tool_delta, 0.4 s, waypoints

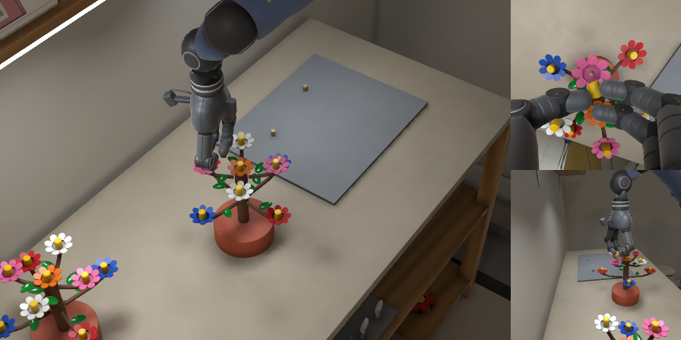R -111 1154 1190, 2 100 3, 25 -3 97, 3, tips 0 -16 159, 15 13 161, -15 6 159. Base. Camera 1390, -2 71 70, 100 3 0

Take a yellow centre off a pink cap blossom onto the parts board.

R500500492500500501497t500502499i500496498m500500500 B500500500
